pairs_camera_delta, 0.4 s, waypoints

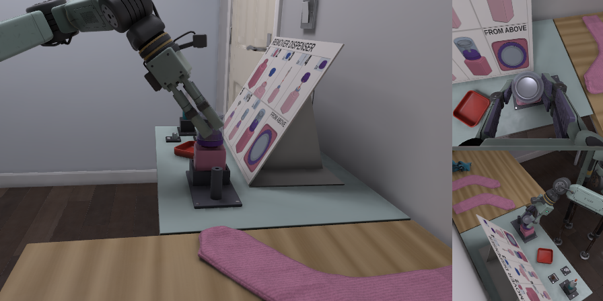R -31 -58 703, 58 78 25, -1 31 -95, 50. Camera 293, 4 -95 -31

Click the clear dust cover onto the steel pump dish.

position x=+0 y=+0 z=+0 grip=+13
